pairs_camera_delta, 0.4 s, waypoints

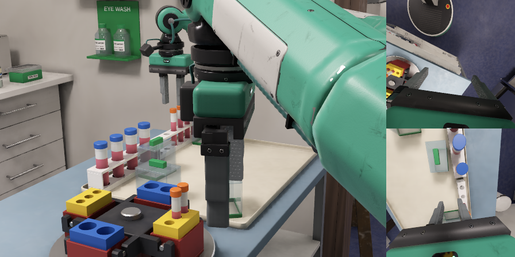R -54 -76 1413, 3 96 28, -88 -11 47, 34. L 35 64 561, 2 96 28, -20 28 -94, 110. Base. Camera 1354, -2 -96 -28

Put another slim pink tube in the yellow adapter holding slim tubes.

R: position x=-4 y=-12 z=+89 rotation rx=+0.3 ry=+0.0 rz=+0.1 | L: position x=+0 y=+0 z=+0 | base forward=+0 left=+0 turn_left=+0.0
